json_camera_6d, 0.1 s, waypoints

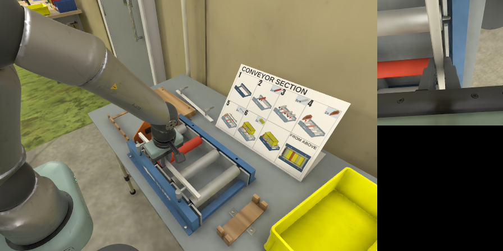R -80 121 702, -7 64 76, -79 44 -44, 11. Base. Camera 657, -6 -76 -65
{"arm": {"position": [-0.080, 0.121, 0.702], "rotation": [0.615, 0.627, -0.478, -0.786, 0.437, -0.437], "gripper": 0.011}, "base": [0.000, 0.000, 0.000]}

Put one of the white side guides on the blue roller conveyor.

{"arm": {"position": [-0.083, 0.123, 0.700], "rotation": [0.615, 0.627, -0.478, -0.786, 0.437, -0.438], "gripper": 0.000}, "base": [0.000, 0.000, 0.000]}
